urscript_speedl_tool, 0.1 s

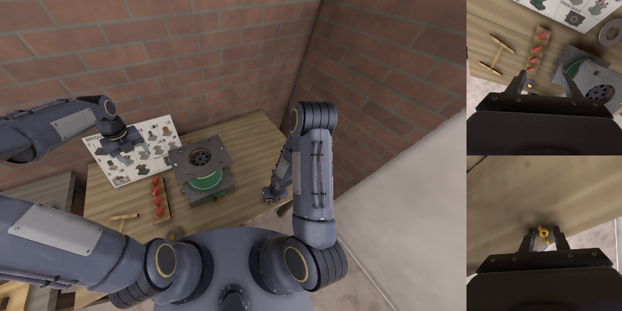R 199 799 303, 0 100 0, 100 0 6, 37. L -373 487 357, 0 100 0, 76 0 65, 72. Base. Camera 1592, 0 80 60, 100 0 0

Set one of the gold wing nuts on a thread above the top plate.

speedl(in_tool([0.000, 0.000, 0.000, 0.00, 0.00, 0.00]), a=5) # right
rq_move(254) # right
speedl(in_tool([0.000, 0.000, 0.000, 0.00, 0.00, 0.00]), a=5) # left
rq_move(88) # left
set_base([0.000, 0.000, 0.00])
